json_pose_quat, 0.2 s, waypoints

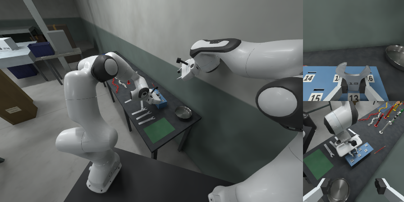R 644 10 365, 3 69 -72, 99 6 11, 80. L 670 159 107, 62 -71 -34, -75 -66 0, 19. Camera -83 22 741, 71 20 -68, 27 -96 0
{"right": {"position": [0.644, 0.010, 0.365], "rotation": [0.234, -0.620, -0.691, -0.289], "gripper": 0.080}, "left": {"position": [0.670, 0.159, 0.107], "rotation": [0.239, 0.746, -0.337, 0.522], "gripper": 0.019}}

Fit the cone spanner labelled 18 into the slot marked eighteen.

{"left": {"position": [0.670, 0.159, 0.133], "rotation": [0.239, 0.746, -0.338, 0.523], "gripper": 0.000}}
